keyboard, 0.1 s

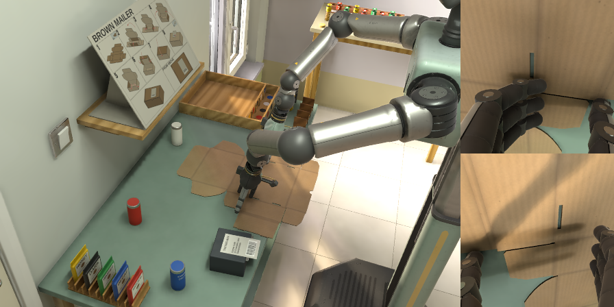R 198 1194 1494, -22 97 -12, -29 -18 -94, 126, tips 0 -76 145, 23 74 147, 0 74 147, -23 74 147. L 106 1196 1239, -11 97 23, -37 17 -91, 59, tips 0 78 145, 23 1 141, 0 1 141, -23 1 141. Base. Camera 2023, 3 63 77, 100 -4 0

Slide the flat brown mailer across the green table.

R> d11 w2 L> d9 w2 x3
